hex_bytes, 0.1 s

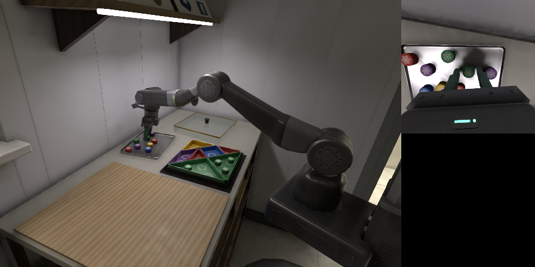R -247 521 1058, -18 98 2, 13 0 99, 40. Base. Camera 548, 2 42 91, 100 -6 0

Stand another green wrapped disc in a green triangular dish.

800800800800800800C5A800800800
